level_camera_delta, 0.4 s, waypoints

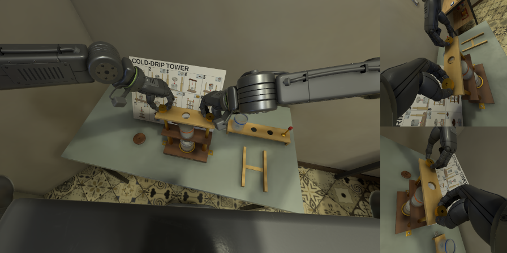R 61 398 278, 1 100 0, -57 0 82, 20, tips 10 22 104, 21 53 105, 5 56 106, -8 36 47, -18 35 43. L -90 394 315, -1 100 2, -96 0 -28, 20, tips 13 -23 104, 20 -56 106, 6 -55 106, -9 -36 47, -18 -35 42. Base. Head 3 59. Camera 681, 0 85 52, 100 0 0

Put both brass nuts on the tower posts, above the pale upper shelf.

R498501500500590502485t503517496i498492498m499488496r500499500l500500500 L501501500500608501486t502484495i498512496m499507498r500500500l500500500 B500500500
